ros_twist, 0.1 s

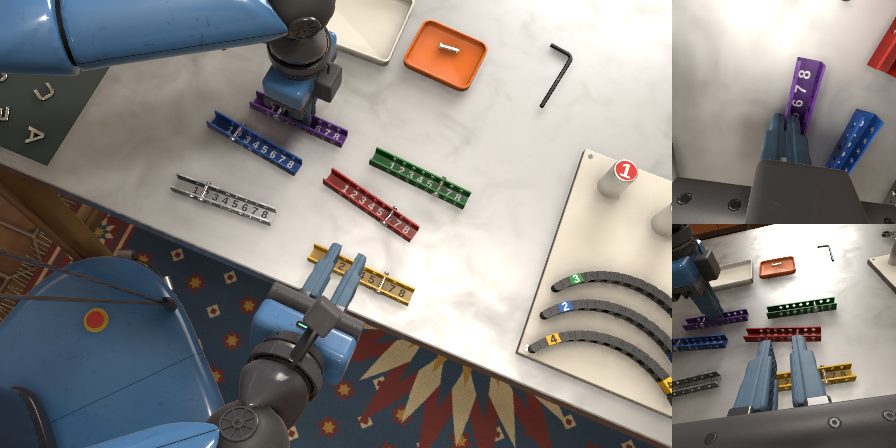R 459 -124 101, 71 57 -41, 63 -78 1, 17. L 516 102 16, 0 0 -100, -79 -62 0, 2. Camera 346 -296 792, 17 29 -94, 90 -44 3

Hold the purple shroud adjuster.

right_twist: {linear: {x: 0.002, y: 0.007, z: 0.000}, angular: {x: 0.00, y: 0.00, z: 0.00}}
right_gripper: {position: 0.017}
left_twist: {linear: {x: 0.002, y: -0.002, z: 0.025}, angular: {x: 0.00, y: 0.00, z: 0.00}}
left_gripper: {position: 0.000}
